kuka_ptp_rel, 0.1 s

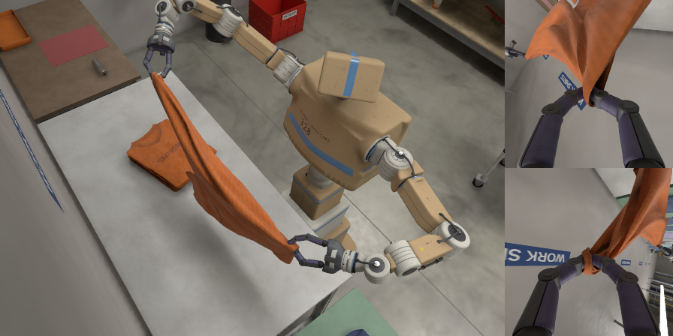R joints 142 53 -108 52 -68 52 -29, 518 -389 641, 63 66 -40, -76 64 -14, 0, tips 0 -7 147, 0 9 148. L joints 92 77 -73 95 -35 40 32, 485 304 498, 49 -84 -24, 57 52 -64, 0, tips 0 4 145, 0 -7 148. Torso joints 586. Base. Camera 888 606 1558, -36 -45 -82, -80 60 3

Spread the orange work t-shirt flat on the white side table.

; hold
